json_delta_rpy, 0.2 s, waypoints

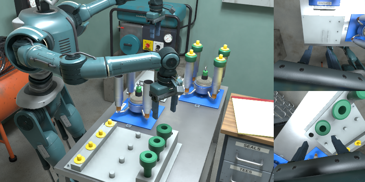R 594 -308 188, 0 0 -100, -69 -72 0, 72. L 479 271 272, 1 -1 -100, -40 -92 1, 42. Base. Camera 650 -1209 783, -15 86 -49, 98 18 2

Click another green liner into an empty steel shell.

{"right": {"position": {"x": 5.9, "y": -31.5, "z": -22.0}, "rotation": {"roll": -0.3, "pitch": 0.0, "yaw": -0.8}}, "left": {"position": {"x": -0.5, "y": -0.7, "z": 0.0}, "rotation": {"roll": 0.1, "pitch": 0.0, "yaw": -0.6}}, "base": {"forward": -0.2, "left": 0.1, "turn_left": 0.0}}
